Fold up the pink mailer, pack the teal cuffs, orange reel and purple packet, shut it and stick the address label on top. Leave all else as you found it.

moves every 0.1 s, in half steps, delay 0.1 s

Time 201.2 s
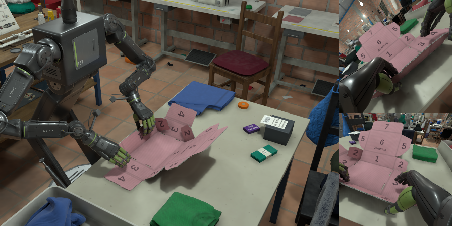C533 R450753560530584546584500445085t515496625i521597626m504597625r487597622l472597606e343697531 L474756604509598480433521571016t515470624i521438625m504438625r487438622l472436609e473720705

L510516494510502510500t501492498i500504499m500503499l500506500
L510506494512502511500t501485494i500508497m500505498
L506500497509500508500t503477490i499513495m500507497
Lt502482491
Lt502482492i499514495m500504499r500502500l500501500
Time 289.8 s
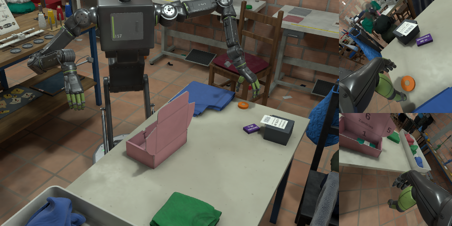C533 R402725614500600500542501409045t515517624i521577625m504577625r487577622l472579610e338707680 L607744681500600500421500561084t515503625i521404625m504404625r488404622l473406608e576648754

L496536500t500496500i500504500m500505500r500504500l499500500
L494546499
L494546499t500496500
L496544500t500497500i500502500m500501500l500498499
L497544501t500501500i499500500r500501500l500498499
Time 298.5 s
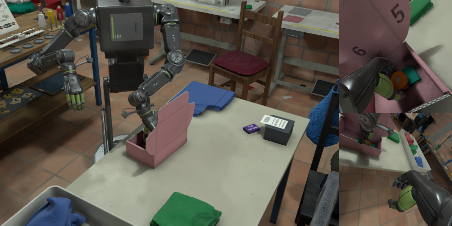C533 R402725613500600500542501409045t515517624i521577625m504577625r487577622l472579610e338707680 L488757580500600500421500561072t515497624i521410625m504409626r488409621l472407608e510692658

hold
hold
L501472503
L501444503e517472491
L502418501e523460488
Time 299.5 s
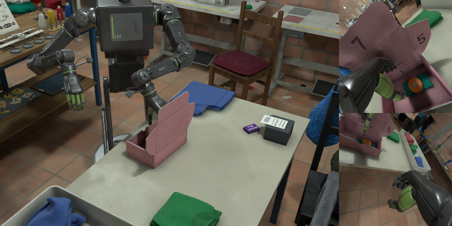C533 R402725613500600501542501409045t515517624i521577625m504577625r487577622l472579610e338707680 L495731583500600499417501555080t515501625i521405626m504406626r488405621l472404607e521682657

L600496546497472501500m500492499
L602496547497472501500e570502535
L598498547498472499500e564500537
L599496548498472499500m500499500e560500539
L598498547499472502500m500501500e558502543
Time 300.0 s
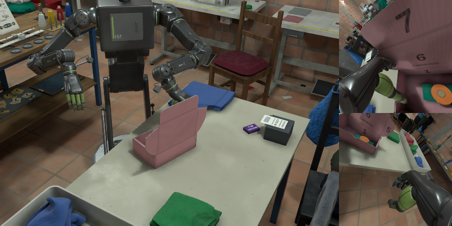C533 R402725613500600500542501409045t515517624i521577625m504577625r487577622l472579610e338707680 L521730595501600496405502532096t515508624i521398626m504396625r488397621l472399604e541683666

L600496546497472501500e558498547
L598498547497472501500
L598494547497472501500m500501500
L598496547498472499500
L598496547498472499500
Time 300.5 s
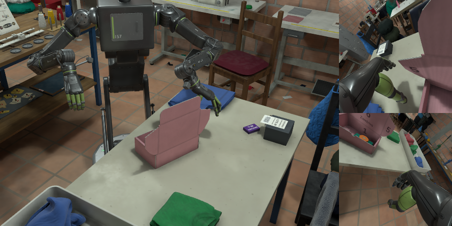C533 R402725613500600500542501409045t515517624i521577625m504577625r487577622l472579610e338707680 L548729607501600493400502506095t515508624i521398625m504397625r488397621l472399604e556683679

L596498546497472501500e539488545
L598496547497472501500
L598494547496472500500
L596496546497474501500
L598496547498474499500
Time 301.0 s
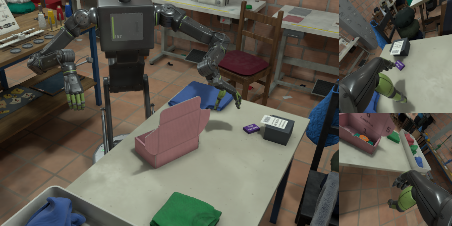C533 R402725613500600500542501409045t515517624i521577625m504577625r487577622l472579610e338707680 L575729619503600491402501480095t515508624i521398625m504397625r488397621l472399604e567680692

L596496546498472499500
L596498546496472500500e518486529
L591506543496474500500e515488527
L568536534498480499500e504504516
L541566521498488499500e496520502
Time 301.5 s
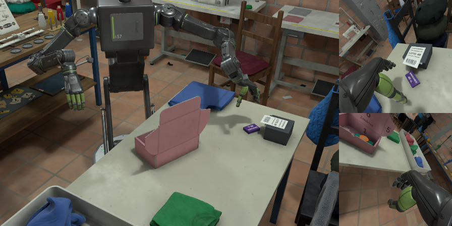C533 R402725613500600500542501409045t515517624i521577625m504577625r487577622l472579610e338707680 L598729630505599489409500458095t515508624i521398625m504397625r488397621l472399604e572677701

L517568510498494499500
L504554505
L499528502
hold
hold
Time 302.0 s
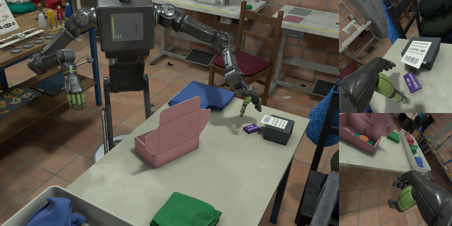C533 R402725613500600500542501409045t515517624i521577625m504577625r487577622l472579610e338707680 L604744633506599489412500453095t515508624i521398625m504397625r488397621l472399604e571682701

hold
hold
L497496501
L496496500
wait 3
L499518495
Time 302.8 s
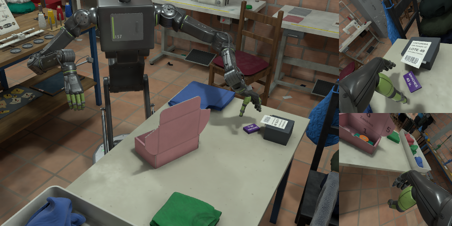C533 R402725613500600500542501409045t515517624i521577625m504577625r487577622l472579610e338707680 L604744633506599489412500453095t515508624i521398625m504397625r488397621l472399604e571682701

L501538487500498500500t500496500i500503500m500505500r500505500l500502501
L504548481
L504546481t500498500i500503500m500501500l500502501
L505544484t500495501i500502500m500502500l500502501
L506542485t500499500m500501500
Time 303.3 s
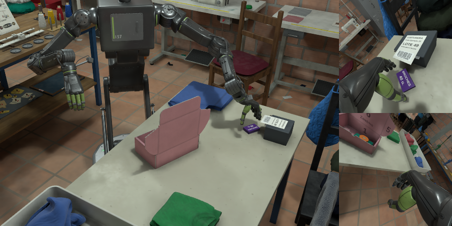C533 R402725613500600500542501409045t515517624i521577625m504577625r487577622l472579610e338707680 L605753629506599489412500452088t515504624i521402626m504402625r488402621l472400605e566687695

L508538486
L507532488
L504518493
hold
Lm501500501
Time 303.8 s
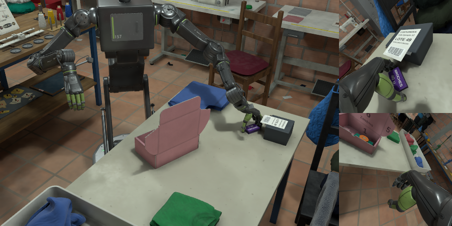C533 R402725613500600500542501409045t515517624i521577625m504577625r487577622l472579610e338707680 L607763626506599490412500452085t515503624i521403626m503403624r488402621l472402606e560691688

hold
Lt500495500i500503500m501506501r500506500l500501500
L497498501
L497494501499500502500t500495500i500503500r500506500l500501500
Lt500495500i500503500m500505500r500506500l500510504
Lt500495500i500503500m500505500r500506500l500515504
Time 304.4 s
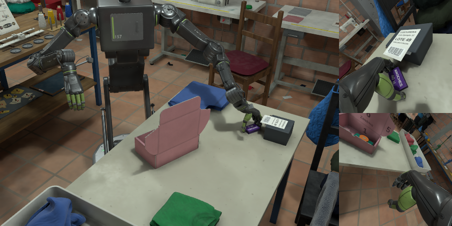C533 R402725613500600501542501409045t515517624i521577625m504577625r487577622l472579610e338707680 L607762626506599490412501452077t515498624i521406626m504407625r488408621l472403606e560691688

Lt500495500i500503500m500505500r500505500l500512502
Lt500496500i500503500m500505500r500505500
Lt500501500i500503500m500505500r499500500l500504500
Li500503500m500499500r500499500l500506500
Li500503500m500499500
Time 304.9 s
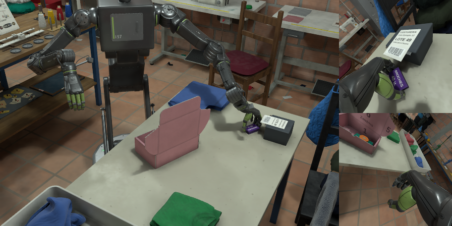C533 R402725613500600500542501409045t515517624i521577625m504577625r487577622l472579610e338707680 L607762625506599489412500452068t515495624i521411626m504413625r487414621l472419609e560691688

Li500503500l500505500
Lt500498500i500499500m500501500l500492500
Lt500493500i500501500m500502500r500501500
L498492503t500488500i500503500m500503500
L495474509t500488500i500506500m500504500r500502500
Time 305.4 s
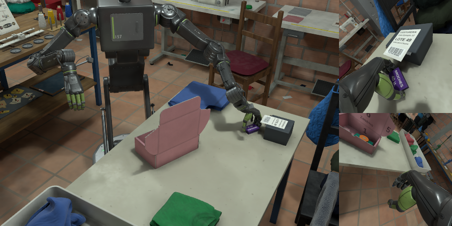C533 R402725613500600500542501409045t515517624i521577625m504577625r487577622l472579610e338707680 L607762625506599489412500452067t515494624i521412626m504412625r488413621l472416609e560691688

L490454517t500488500i500507500m500505500l500501500
L489432524m500506499e536468537
L486418524i500507500r500502500e536462537
L482406524500502500500m500505499e534460538
L474404522502508501500
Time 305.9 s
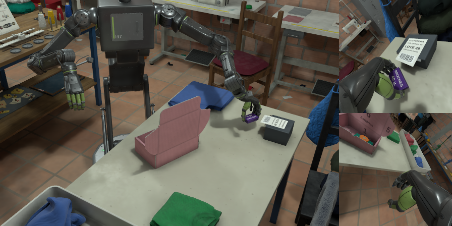C533 R402725614500600500542501409045t515517624i521577625m504577625r487577622l472579610e338707680 L604747630506599489412500452065t515493624i521413626m504414625r488414621l472417609e568685696

L456424516503520499500
L437448512504530500500
L431470508504536500500
L431482504505538499500
L431488504505538499500
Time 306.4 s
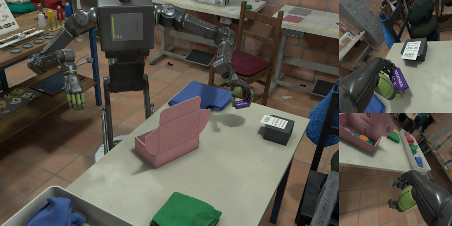C533 R402725614500600501542501409045t515517624i521577625m504577625r487577622l472579610e338707680 L592732633505599490404502471065t515494625i521413626m504414625r488414621l472417609e574678706

L431488504503536499500
L431488504503536499500
L432486502505538499500e504490505
L431486504505538499500
L429486503504538500500
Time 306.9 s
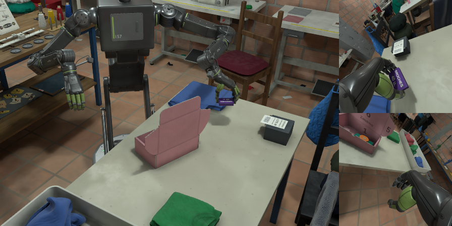C533 R402725614500600500542501409045t515517624i521577625m504577625r487577622l472579610e338707680 L571729634504600494401504510065t515494625i521413626m504414625r488414621l472417609e575677709

L430488501504538500500
L432490498503536499500
L431492488503536499500
L431492476504538500500
L430496462504538500500
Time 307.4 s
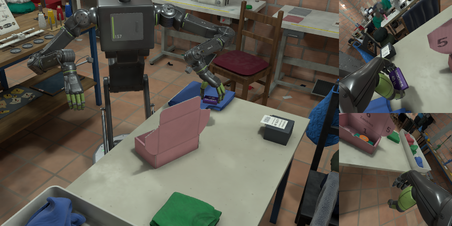C533 R402725614500600500542501409045t515517624i521577625m504577625r487577622l472579610e338707680 L553727632503600496410504543065t515494625i521413626m504414625r488414621l472417609e574677707

L429500450504538498500e477510448
L432504438504536498500e470510439
L432504426503536499500e464510433
L432506422503536499500
L430506421503538499500
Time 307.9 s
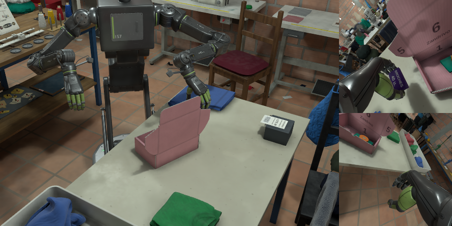C533 R402725613500600501542501409045t515517624i521577625m504577625r487577622l472579610e338707680 L534728616503600500430502572065t515494625i521413626m504414625r488414621l472417609e567680693

L432506422503538499500
L433510424503536499500
L442526432503532499500
L455548449501524498500
L477568473500514500500e473524487
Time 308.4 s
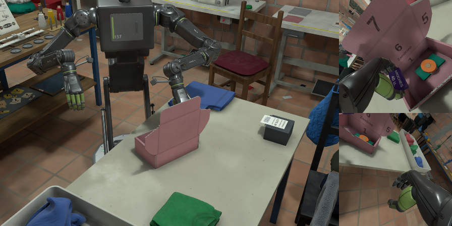C533 R402725613500600500542501409045t515517624i521577625m504577625r487577622l472579610e338707680 L517733595505600503457500590065t515494625i521413626m504414625r488414621l472417609e554683677

L493578492e482528499
L507570504e492528507
L510556510e497524510
L512542511
L512532511
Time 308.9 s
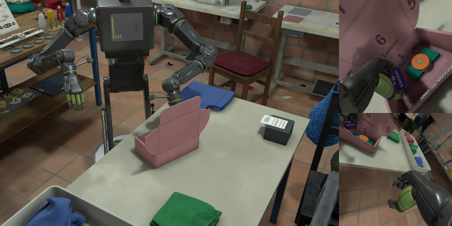C533 R402725613500600500542501409045t515517624i521577625m504577625r487577622l472579610e338707680 L516751594505600503461500592065t515494625i521413626m504414625r488414621l472417609e550690676

L510520510
hold
hold
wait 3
L502498501
hold
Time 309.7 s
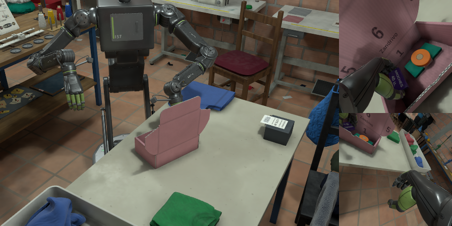C533 R402725613500600500542501409045t515517624i521577625m504577625r487577622l472579610e338707680 L517755595505600502461500592065t515494625i521413626m504414625r488414621l472417609e550692677

hold
hold
L500510500498496503500
L497522498497492505500
L495528497497490505500
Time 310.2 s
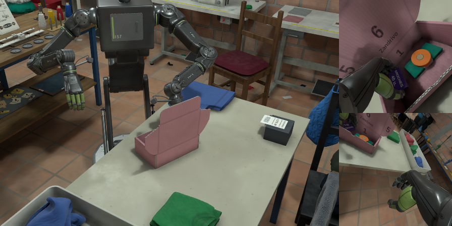C533 R402725613500600500542501409045t515517624i521577625m504577625r487577622l472579610e338707680 L517757595504600502459500591065t515494625i521413626m504414625r488414621l472417609e550692678

L495526497497490505500t500491500i500505500m500503500
L497516501498494503500t500497500i500502500m500501500r500501500
Lt500501500i500499500m500499500r500499500l500499500
Lt500503500i500497500m500497500r500496500l501499500
Lt500505500i500495500m500495500r500494500l500494500
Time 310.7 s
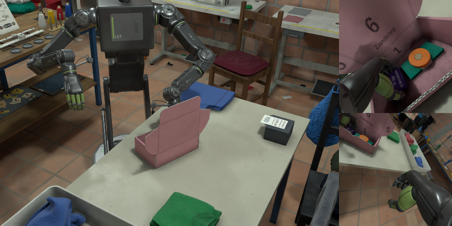C533 R402725613500600500542501409045t515517624i521577625m504577625r487577622l472579610e338707680 L516761594501600500454500589067t515495624i521413626m504413625r487414621l472416609e547696678

Lt500507500i500492500m500492500r500491500l500487497
L502498501t500505500i500495500m500494500r500494500l500490497
Lm500497500
hold
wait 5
R523482497498500496500 L497472501
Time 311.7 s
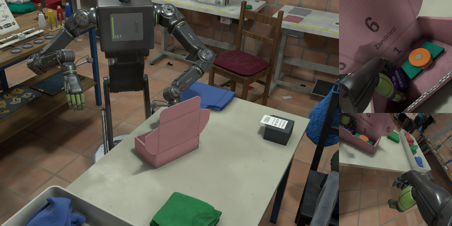C533 R402725613500600500542501409045t515517624i521577625m504577625r487577622l472579610e338707680 L516762594501600500454500589082t515502624i521405626m504405625r487405621l473404606e547696678

R544466491497498494500 L496442500
R566450485495496493500 L496416495e515462490
R580442481494496490500 L497402498e516456488
R586438478493496489500 L495394504499506497500e520454493
R588436479492496486500 L496396514498514496500t500494500i500505500m500506500r500506500l500505502
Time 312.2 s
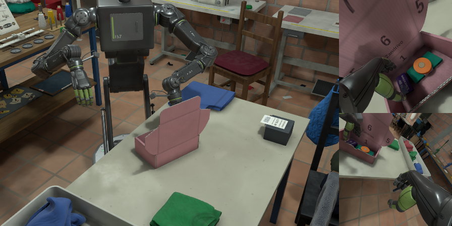C533 R413717611504600498544496410045t515517624i521577625m504577625r487577622l472579610e348709669 L515748593501600500454500589082t515502624i521405626m504405625r487405621l473404606e550689676

R587436481492496486500 L504428530500524493500t500488500i500511500m500512500r500512500l500511503
R587436481494496487500 L509462544499532490500t500489500i500511500m500512500r500512500l500510502
R586438478493496489500 L512482551497536489500t500489500i500511500m500512500r500512500l500513501
R586438478491496488500 L512490551497538489500t500490500i500510500m500505500r500505500l500505500
R585438480492496486500 L511492550497538489500t500497500i500504500m500505500r500505500l500504500
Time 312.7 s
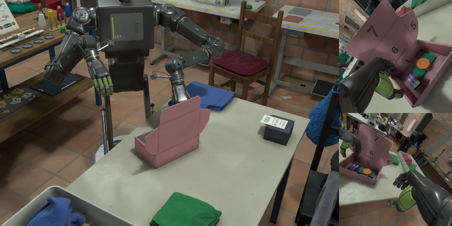C533 R439699603517598491546484413045t515517624i521577625m504577625r487577622l472579610e367706653 L516729601508600497476505597056t515490625i521418626m504418626r487418622l473417609e560681682

R584438479492498486500 L510490552497538489500t500498500i500504500m500504500r500503500l500502500
R583438481494498487500 L510490552497538489500t500501500i500502500m500501500r500503500
R577442482493496489500 L510492552497536489500t500494499i500505499m500501499e535476552
R565450484494496490500 L511492550497536489500t500497500i500501500m500501500
R545464489495498493500e530474485 L512492548495538488500t500495500i500502500m500503500
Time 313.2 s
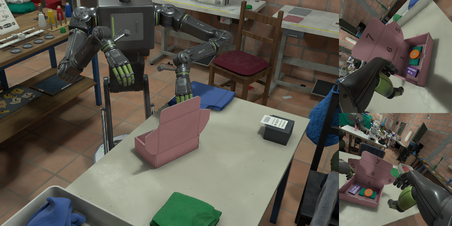C533 R462683597528595486547473416045t515517624i521577625m504577625r487577622l472579610e387698643 L520727614516598490512509599044t515484624i521425625m504423625r487424622l473422609e570677696

R521480496e508482491 L511494550495538488500t499500500i500498500m500501500
R503492499 L512496551497536489500t500501500
L515500550497536489500
L516502548497536489500
L516502548497538489500
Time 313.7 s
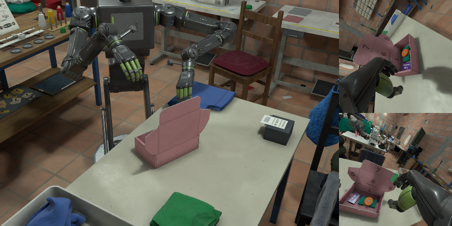C533 R469678595531594484547470417045t515517624i521577625m504577625r487577622l472579610e391694640 L524726627521595479546509588042t515482624i521425625m504425625r487424622l473422609e577671712

L517502547497538489500
L519502548495536488500
L518504549495536488500
L516502548497536489500
L516502544497536489500
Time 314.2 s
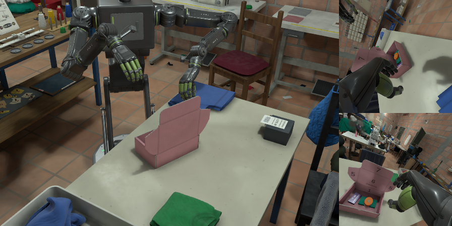C533 R469678595531594484547470417045t515517624i521577625m504577625r487577622l472579610e390694640 L529727639522592468574505567042t515482624i521425625m504425625r487424622l473422609e580664728

L514502536497530489500
L510502527498520492500
L503500515500512496500
hold
hold
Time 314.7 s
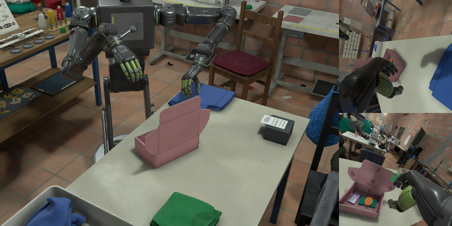C533 R469678595531594484547470417045t515517624i521577625m504577625r487577622l472579610e390694640 L533728647521590461588500548042t515482624i521425625m504425625r487424622l473422609e580661737

hold
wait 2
R498496503 L496498502
L495498501
R496496502
hold
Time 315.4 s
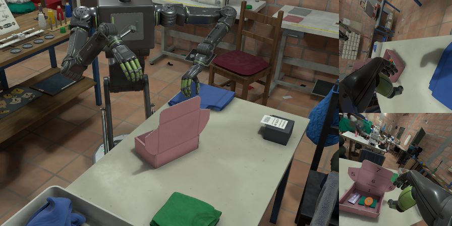C533 R469678595531594484547470417045t515517624i521577625m504577625r487577622l472579610e391694640 L533728647521590461588500548042t515482624i521425625m504425625r487424622l473422609e580661737

hold
hold
B503499503
B511495513
B524490527
R497502494501500498500 B536485539
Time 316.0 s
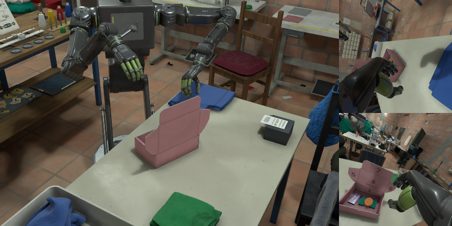C533 R470678595531594484547470417045t515517624i521577625m504577625r487577622l472579610e391694637 L533728647521590461587500548042t515482624i521425625m504425625r487424622l473422609e579661737

B545482549
B551480555
B553480558
B552480557
R500496507 B547482553
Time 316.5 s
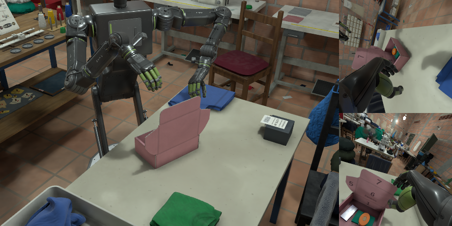C533 R490678574535593491562470427045t515517624i521577625m504577625r487577622l472579610e405694604 L543728638528590467577500564042t515482624i521425625m504425625r487424622l473422609e572661735

B540484545
B530488533
L496496507 B519492520
hold
hold
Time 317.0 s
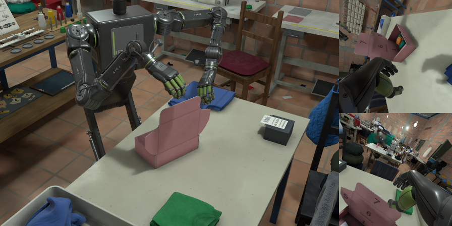C533 R510678562535593496572470438045t515517624i521577625m504577625r487577622l472579610e421694579 L552728633533590471566500575042t515482624i521425625m504425625r487424622l473422609e566660735

hold
hold
hold
hold
hold
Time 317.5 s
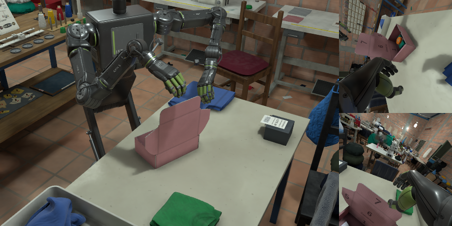C533 R510678564535593496572470438045t515517624i521577625m504577625r487577622l472579610e421694579 L552728634533590471566500575042t515482624i521425625m504425625r487424622l473422609e566661734

hold
hold
hold
R495522504498500499500 L497492494498508499500
R494544506 L497488485495516497500
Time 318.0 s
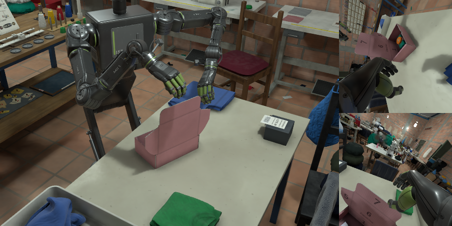C533 R510678563535593496572470438045t515517624i521577625m504577625r487577622l472579610e421694579 L552728634533590471566500575042t515482624i521425625m504425625r487424622l473422609e566661734

R494534503 L496482479492524498500
L493478475490530497500
R497498501 L495478472490534497500
L495478472490534497500
L495476472489534496500
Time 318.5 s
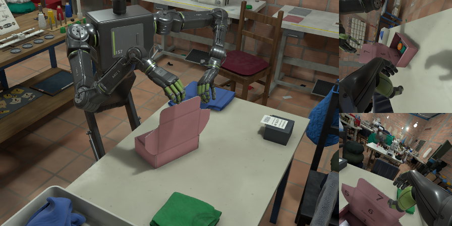C533 R509684564536593495572469438045t515517624i521577625m504577625r487577622l472579610e418699580 L551724628528587460580502560042t515482624i521425625m504425625r487424622l473422609e567662731

L495476472489534496500
L495478472490534497500
L495478472490536497500
L496476470489536496500
L496476470489534496500
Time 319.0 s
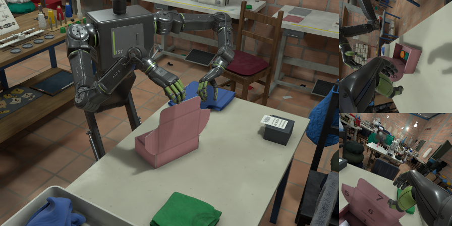C533 R510684564536593495572469438045t515517624i521577625m504577625r487577622l472579610e418699580 L550718619513582444596504528042t515482624i521425625m504425625r487424622l473422609e570664723

L495476472490534494500
L496476470490534494500
L496478470490534497500e508504449
L495478469490532497500
L495482465490532497500
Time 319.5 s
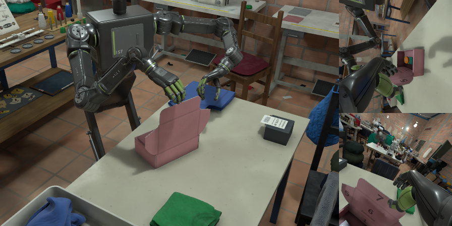C533 R510684564536593495572469438045t515517624i521577625m504577625r487577622l472579610e418699580 L549713611497576435600502499042t515482624i521425625m504425625r487424622l473422609e572667711

L493494464492528498500
L491512463495516497500
L490522469
L492516482
L496504495500500500500
